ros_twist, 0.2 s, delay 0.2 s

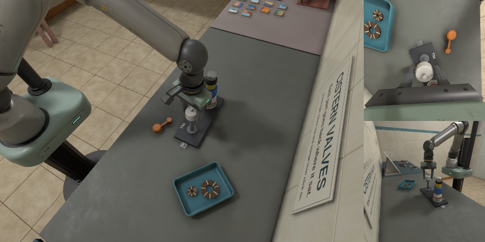R 537 299 126, 0 0 -100, -97 23 0, 51. Camera 712 -33 646, -30 46 -83, 87 49 -4

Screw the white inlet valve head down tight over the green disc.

twist: {linear: {x: 0.000, y: -0.001, z: 0.002}, angular: {x: 0.00, y: 0.00, z: 2.02}}
gripper: {position: 0.051}
